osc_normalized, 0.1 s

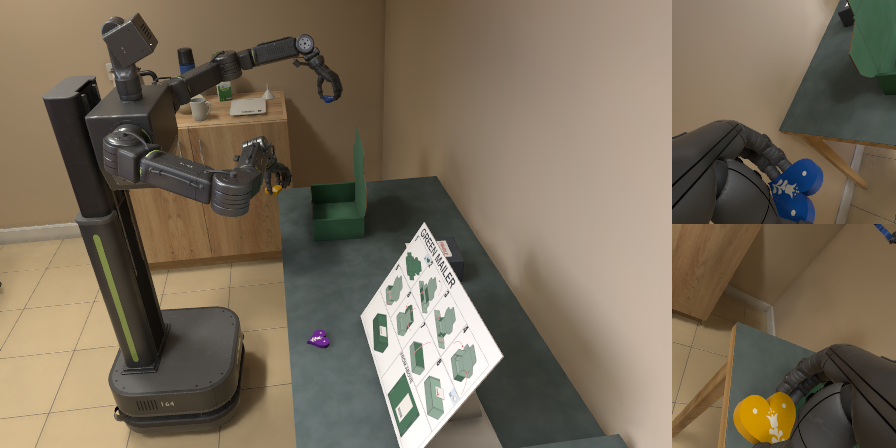R 423 44 872, 0 -1 -100, 46 89 0, 42, tips 14 13 104, 18 68 105, 4 68 106, -10 62 103, -23 63 92. L 621 434 1036, 0 0 -100, -85 53 0, 43, tips 13 -11 104, 18 -66 105, 3 -68 105, -11 -60 102, -23 -62 92. Base. Camera 546 -1456 1662, 4 85 -53, 100 -6 -3

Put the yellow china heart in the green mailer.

[0.129, 0.008, 0.027, 0.003, 0.004, 0.039, 0.32, 0.000, 0.000, 0.000, 0.000, 0.000, 0.000, 0.000, 0.000, 0.000, 0.000, 0.000, 0.000, 0.000, 0.000, 0.000, 0.000, 0.000, 0.000, 0.000, 0.000, 0.000, 0.30, 0.000, 0.000, 0.000, 0.000, 0.000, 0.000, 0.000, 0.000, 0.000, 0.000, 0.000, 0.000, 0.000, 0.000, 0.000, 0.000, 0.000, 0.000]
